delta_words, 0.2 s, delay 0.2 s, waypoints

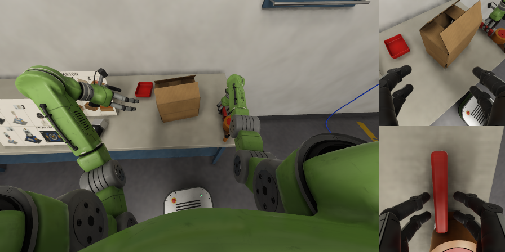R 252 716 560, 0 100 -1, 100 0 6, 37, tips 18 -26 147, 18 27 147, -18 27 147, -18 -27 147. L -285 419 397, 37 77 52, 81 0 -58, 100, tips 18 58 146, 18 -58 146, -18 -59 147, -18 59 147. Base. Head -9 58. Camera 753, 0 85 52, 100 0 0

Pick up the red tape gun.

R down 10 tipaway 0 close 15t500508500i500492500m500492500r500508500 L near 1 tipaway 0 open 1t500502500i500500500m500500500r500500500 B500500500
